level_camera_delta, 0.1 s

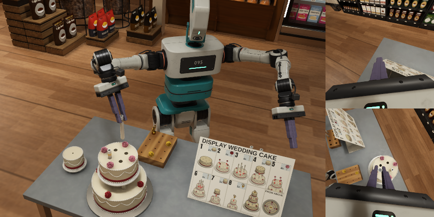R -140 768 981, 28 91 -32, -75 1 -66, 15. L 586 848 937, 13 71 -69, -98 -3 -21, 0. Base. Camera 1979, 2 59 81, 100 -4 0

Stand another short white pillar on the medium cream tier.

R473525484499503500493 L500500500 B500500500
